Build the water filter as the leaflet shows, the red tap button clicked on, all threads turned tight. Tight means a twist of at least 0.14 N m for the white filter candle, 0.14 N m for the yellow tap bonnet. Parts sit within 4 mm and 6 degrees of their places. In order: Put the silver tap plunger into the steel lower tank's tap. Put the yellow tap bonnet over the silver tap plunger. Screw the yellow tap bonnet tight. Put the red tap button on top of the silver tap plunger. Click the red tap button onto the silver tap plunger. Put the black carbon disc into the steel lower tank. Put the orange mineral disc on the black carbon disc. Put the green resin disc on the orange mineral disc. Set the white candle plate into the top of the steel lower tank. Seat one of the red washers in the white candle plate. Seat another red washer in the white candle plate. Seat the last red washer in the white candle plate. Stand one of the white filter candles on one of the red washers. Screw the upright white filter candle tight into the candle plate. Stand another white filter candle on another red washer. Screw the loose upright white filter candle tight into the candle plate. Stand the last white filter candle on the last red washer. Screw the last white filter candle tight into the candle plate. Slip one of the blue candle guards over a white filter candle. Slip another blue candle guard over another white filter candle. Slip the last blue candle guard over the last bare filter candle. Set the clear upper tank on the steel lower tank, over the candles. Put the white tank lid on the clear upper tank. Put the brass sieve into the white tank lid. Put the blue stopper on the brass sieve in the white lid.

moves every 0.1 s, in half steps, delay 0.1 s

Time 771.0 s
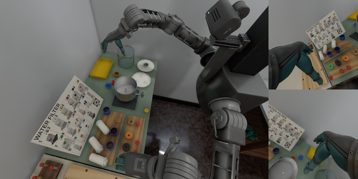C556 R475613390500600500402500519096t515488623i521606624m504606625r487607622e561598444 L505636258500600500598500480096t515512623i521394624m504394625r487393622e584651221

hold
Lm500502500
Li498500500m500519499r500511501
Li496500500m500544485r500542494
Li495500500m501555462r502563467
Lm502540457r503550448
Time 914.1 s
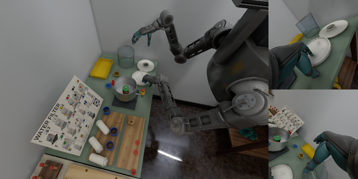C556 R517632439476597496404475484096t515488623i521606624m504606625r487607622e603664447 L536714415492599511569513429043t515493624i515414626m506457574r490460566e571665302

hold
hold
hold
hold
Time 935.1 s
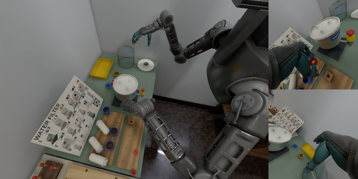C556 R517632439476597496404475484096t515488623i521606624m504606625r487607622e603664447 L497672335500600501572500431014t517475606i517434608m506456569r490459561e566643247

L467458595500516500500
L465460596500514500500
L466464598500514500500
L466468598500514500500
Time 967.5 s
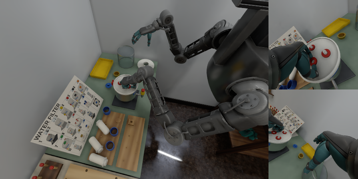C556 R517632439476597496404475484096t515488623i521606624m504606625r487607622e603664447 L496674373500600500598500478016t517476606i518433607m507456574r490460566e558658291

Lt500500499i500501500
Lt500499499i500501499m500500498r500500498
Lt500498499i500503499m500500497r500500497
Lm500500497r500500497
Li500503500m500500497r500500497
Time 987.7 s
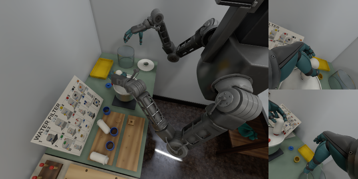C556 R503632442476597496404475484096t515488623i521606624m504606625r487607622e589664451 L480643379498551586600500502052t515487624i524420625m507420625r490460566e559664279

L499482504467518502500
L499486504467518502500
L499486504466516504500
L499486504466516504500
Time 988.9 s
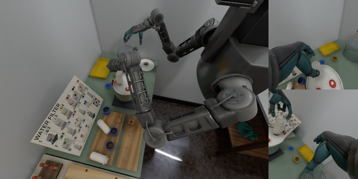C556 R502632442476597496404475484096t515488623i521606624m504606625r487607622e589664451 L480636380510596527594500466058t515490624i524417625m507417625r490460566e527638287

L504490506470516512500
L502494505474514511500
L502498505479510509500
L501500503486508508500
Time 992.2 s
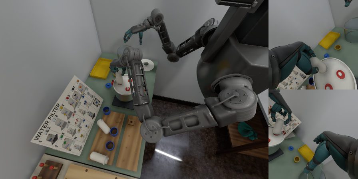C556 R502632442476597496404475484096t515488623i521606624m504606625r487607622e589664451 L481645381500600499584499445038t515479624i524427625m506426625r490459557e525635287

L501500498501610498500
L499500497501614498500
L500500500503614499500
L500500500503614499500
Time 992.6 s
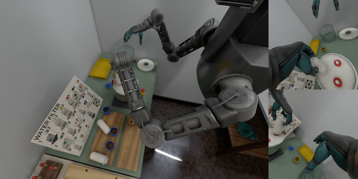C556 R502632442476597496404475484096t515488623i521606624m504606625r487607622e589664451 L481645380501600499523498403038t515479624i524427625m506426625r490458556e523631285

L499500502503614499500
L501500503500614500500
L503500503500614500500e472436583
L503498503500608500500e473416575
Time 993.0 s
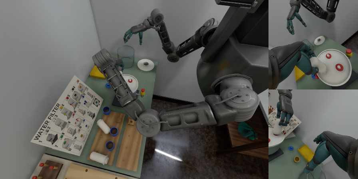C556 R502632442476597496404475484096t515488623i521606624m504606625r487607622e589664451 L481645380500600499446500416038t515480624i524427625m506426625r490458556e518622300

L502498501503570499500i499503499m501504499r499499500
Lt500492499i500502500m501503500r500499500
L501500498500498500500t500497500i500501500m500501500e496490494
L500500500497484501500t500501500i500499500m499499500r501501500e497494480
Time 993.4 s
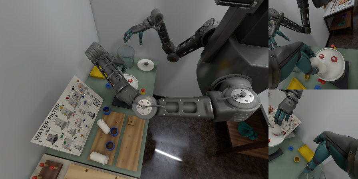C556 R502632442476597496404475484096t515488623i521606624m504606625r487607622e589664451 L481645380501600500417501444039t515481624i524427625m506426625r490457556e515614305

L500502500497452501500t500503500i500497500m499497500r500501500
L500502500499418502500t500504500i500495500m500495500
L501502498500400500500m500496500e515532403
L501500498500398500500i500497500r500501503
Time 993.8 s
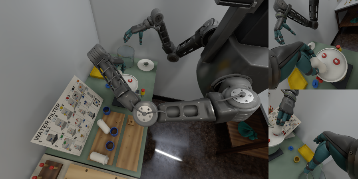C556 R502632442476597496404475484096t515488623i521606624m504606625r487607622e589664451 L481645380500600499446499416046t514484624i524424625m506422625r490458556e517618291

L500500500502400501500t501501500i500498500m500499500r500501505
L500500500501400503500t501501500r500502506
L500500500500400500500r500501506
L500498500500398500500i500499500r500500505
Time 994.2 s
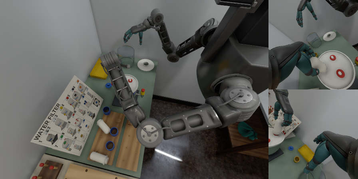C556 R503632442476597496404475484096t515488623i521606624m504606625r487607622e589664451 L481645380500600499514499401050t515486624i524421625m506421625r490460561e520620278

L499498502502398501500
L502500501502398501500t500495500i500505500m501505500r500500502
L502500501500398500500i500505500
L499500502500402500500t500495500i500505500m500505500
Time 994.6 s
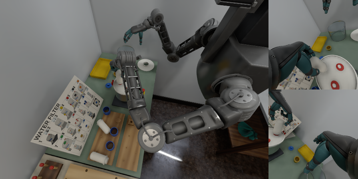C556 R503632442476597496404475484096t515488623i521606624m504606625r487607622e589664451 L481645380501600500576499435046t515484624i524423625m506423625r490460566e520621280

L499498502499422502500t500496500i500498500m500499500
L500500500499448502500t500496500m500499500
L501500498500480500500t500499500i500501501m500502500
L498500499498508499500t500496499i499505500m500505499r500500499
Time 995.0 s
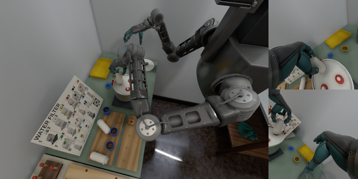C556 R503632442476597496404475484096t515488623i521606624m504606625r487607622e589664451 L481645380500600500598500478042t515480624i524423625m507423626r490460566e519622288

L498500499498550499500t501492498i499507499m500507498r500500497e503492465
L500502500501586498500t501490498
L499500497501604498500t500489498i500505499m500506499r500500497
L501500498501608498500r500500497
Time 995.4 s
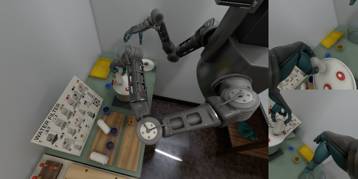C556 R502632442476597496404475484096t515488623i521606624m504606625r487607622e589664451 L481645380501600499581499441038t516479624i523426625m506425625r490460563e520621279

L500500500503606499500
L500500500503604499500r500500497
L500500500503606499500
L500500500500608500500r500499497
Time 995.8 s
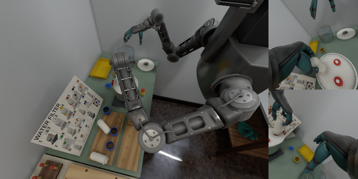C556 R502632442476597496404475484096t515488623i521606624m504606625r487607622e589664451 L481645380501600499519499402038t515479624i524426625m506425625r490460560e519620279

L500500500500608500500
L501500503500608500500
L501500503501608498500r500499499
L502500501501604498500e485454597
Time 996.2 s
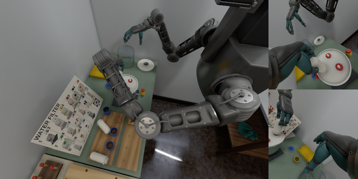C556 R502632442476597496404475484096t515488623i521606624m504606625r487607622e589664451 L481645380500600499446499416038t515479624i524427625m506426625r490459557e516616296

L504500501500570500500
L502498501500530500500r500499499
hold
L502500501
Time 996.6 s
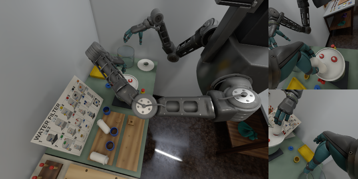C556 R502632442476597496404475484096t515488623i521606624m504606625r487607622e589664451 L481645380501600500417501444038t515479624i524427625m506426625r490457556e515611305

Lt500491499i500503500m500504499
L502502501499494502500t500497500i500501500m500502500
L502502501499484502500t500501500i500499500m500499500
L500502500499454502500t500502500i500497500m500497500e501512447
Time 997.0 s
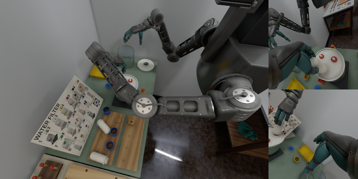C556 R502632442476597496404475484096t515488623i521606624m504606625r487607622e589664451 L481645380500600499418500442039t515481624i524427625m506426626r490457556e515612303

L500502500500422500500t501504500i500494500m500494500
L500502496500404500500t501504500r500502504
L499502497500398500500r500503506
L500500500499398502500i500498500r500502507
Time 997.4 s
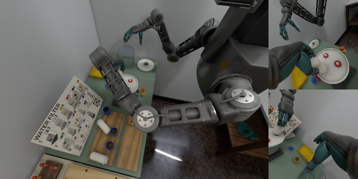C556 R503632442476597496404475484096t515488623i521606624m504606625r487607622e589664451 L481645380500600499460499408049t515485624i524422625m506421626r490459558e517616286

L500500500500398500500r500500506
L500498500502400501500r500500504
L500500500502400501500
L502500501500398500500
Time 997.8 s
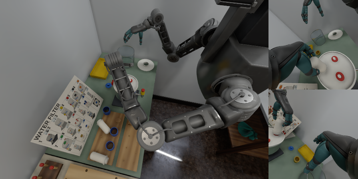C556 R502632442476597496404475484096t515488623i521606624m504606625r487607622e589664451 L481646380500600499522499402051t515487624i524420625m506420626r490460565e519617277

L502500501500398500500t500495500i500505500m500505500
L501498503501398503500
L499498502501400503500t500495500i500505500m500506500e487498549
L499498502500420500500t500496500i500499500m500500499
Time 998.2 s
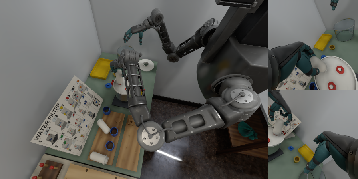C556 R502632442476597496404475484096t515488623i521606624m504606625r487607622e589664451 L481645380500600500585500448044t515483624i524424625m506424626r490460566e518617281

L500500500500446500500t500496500
Lt500499500i499500500m500502499
L500502500498504499500t500497500i499504500m500504500
L498500499498546499500t500493498i499506499m500506499r500500498
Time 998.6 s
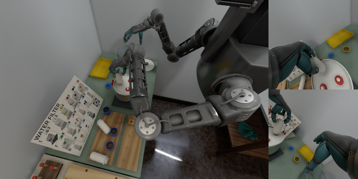C556 R503632442476597496404475484096t515488623i521606624m504606625r487607622e589664451 L481645380500600500597500477041t515480625i524424625m506424625r490460566e517617286

L498500499500582500500t500490498i500506499m500507499r500500497
L501500498501602498500r500500497
L501500498501604498500t500489498i500505500m500506499r500500497e508490458
L500500500503602499500r500500497e502482473
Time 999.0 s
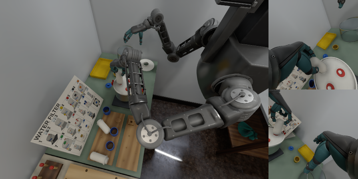C556 R503632442476597496404475484096t515488623i521606624m504606625r487607622e589664451 L481645380501600499576499435038t516479624i524426625m506425625r490460563e519617278

L500500500503600499500r500500497
L500500500501600498500r500500497
L500500500500602500500
L500500500500604500500r500499498
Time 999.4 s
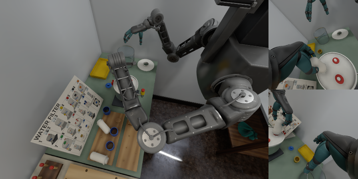C556 R502632442476597496404475484096t515488623i521606624m504606625r487607622e589664451 L481645380501600499516499401038t516479624i524427625m506426625r490460559e519615277

L500500500501606498500
L501500503501608498500e482476594
L501500503502610501500r500499499
L502500501502586501500e491466584
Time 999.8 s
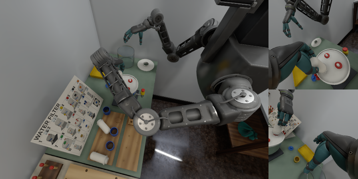C556 R502632442476597496404475484096t515488623i521606624m504606625r487607622e589664451 L481645380501600499445500417038t516479624i524427626m506426625r490459557e515613292

L504500501500544500500
L502500501497510501500t500494499i500502499m500502499
L502502501497494501500t500499500i500499500m500499500
L502502501499468502500t500502500i500497500m500497500
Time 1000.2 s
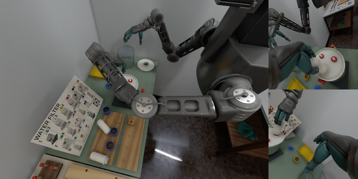C556 R502632442476597496404475484096t515488623i521606624m504606625r487607622e589664451 L481645380501600500417501444038t516480624i524428625m506427625r490458556e514609303

L500502500499432502500t500503500i500495500m500495500
L499502497499408502500t500504500i500493500m500495500r500501503e510520403
L499500497500400500500i500495500r500501505
L501500498500398500500i500498500r500501505
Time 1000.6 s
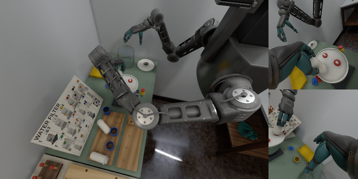C556 R503632442476597496404475484096t515488623i521606624m504606625r487607622e589664451 L481646380500600499453499412049t515485624i524421625m506421625r490459558e516612286

L500500500500398500500m500499500r500501506
L500500500501400503500
L500500500502402501500r500500503e511506466
L502498501502402501500
